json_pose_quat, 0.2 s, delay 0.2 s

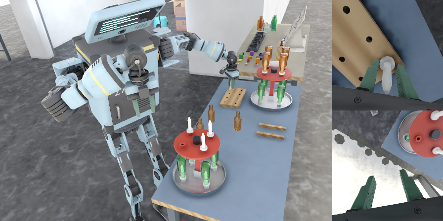R 455 -126 454, 1 0 -100, 26 97 0, 46. L 20 759 48, 1 0 -100, -96 29 0, 32. Base. Camera 1230 -495 995, -72 43 -54, 56 82 -11
{"right": {"position": [0.455, -0.126, 0.454], "rotation": [0.006, 0.131, 0.991, 0.002], "gripper": 0.046}, "left": {"position": [0.020, 0.759, 0.048], "rotation": [0.003, -0.594, 0.805, 0.000], "gripper": 0.032}, "base": [0.000, 0.000, 0.000]}

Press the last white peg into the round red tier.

{"left": {"position": [0.020, 0.759, 0.049], "rotation": [0.001, -0.597, 0.802, 0.002], "gripper": 0.000}}
